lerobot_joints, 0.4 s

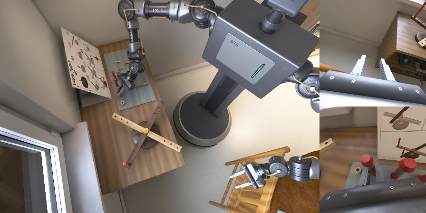R joints 61 68 -122 106 22 -44 -85, 498 -478 59, 74 -13 -66, -17 -99 0, 15. L joints 30 76 -67 126 -10 -31 -105, 466 341 151, 68 -31 -67, -42 -91 0, 41. Torso joints 793. Base. Camera 729 47 1142, -29 -23 -93, -67 75 2
{"right_j1.pos": 61.3, "right_j2.pos": 68.4, "right_j3.pos": -122.2, "right_j4.pos": 106.3, "right_j5.pos": 22.0, "right_j6.pos": -43.7, "right_j7.pos": -85.2, "right_grip.pos": 13, "left_j1.pos": 30.3, "left_j2.pos": 75.7, "left_j3.pos": -66.7, "left_j4.pos": 126.0, "left_j5.pos": -10.4, "left_j6.pos": -31.0, "left_j7.pos": -104.7, "left_grip.pos": 37, "t1.pos": 792.8, "forward.pos": 0.0, "left.pos": 0.0, "turn_left.pos": 0.0}

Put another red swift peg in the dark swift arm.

{"right_j1.pos": 63.6, "right_j2.pos": 71.3, "right_j3.pos": -121.2, "right_j4.pos": 110.4, "right_j5.pos": 19.1, "right_j6.pos": -44.6, "right_j7.pos": -86.0, "right_grip.pos": 0, "left_j1.pos": 30.3, "left_j2.pos": 75.8, "left_j3.pos": -66.8, "left_j4.pos": 126.1, "left_j5.pos": -10.3, "left_j6.pos": -31.0, "left_j7.pos": -104.8, "left_grip.pos": 37, "t1.pos": 792.8, "forward.pos": 0.0, "left.pos": 0.0, "turn_left.pos": 0.0}
